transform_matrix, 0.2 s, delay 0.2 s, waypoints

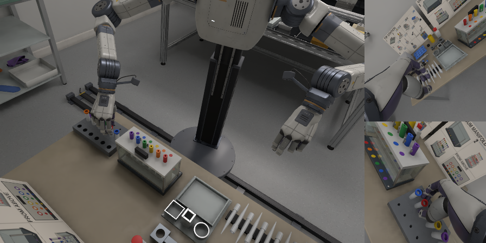R 552 -287 874, 0 1 -100, 96 28 0, 27, tips 15 26 124, 23 68 125, 6 67 125, -10 40 66, -21 39 60. L 520 300 1043, 0 0 -100, -94 34 0, 16, tips 15 -31 124, 24 -62 125, 7 -63 125, -10 -40 66, -21 -39 59. Camera 1085 157 1593, -68 -20 -71, -37 92 9
right matrix: -0.282 0.959 0.002 0.552 0.959 0.282 0.006 -0.287 0.005 0.003 -1.000 0.874; gripper: 0.027; thumb: 0.015 0.026 0.124; index: 0.023 0.068 0.125; middle: 0.006 0.067 0.125; ring: -0.010 0.040 0.066; little: -0.021 0.039 0.060
left matrix: -0.337 -0.941 0.003 0.520 -0.941 0.337 -0.003 0.300 0.002 -0.004 -1.000 1.043; gripper: 0.016; thumb: 0.015 -0.031 0.124; index: 0.024 -0.062 0.125; middle: 0.007 -0.063 0.125; ring: -0.010 -0.040 0.066; little: -0.021 -0.039 0.059

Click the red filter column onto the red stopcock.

right matrix: -0.281 0.960 -0.001 0.552 0.960 0.281 -0.007 -0.287 -0.007 -0.003 -1.000 0.867; gripper: 0.009; thumb: 0.015 0.034 0.124; index: 0.023 0.058 0.125; middle: 0.006 0.056 0.125; ring: -0.010 0.040 0.067
left matrix: -0.322 -0.947 0.005 0.519 -0.947 0.322 -0.002 0.300 0.001 -0.006 -1.000 1.043; middle: 0.007 -0.062 0.125
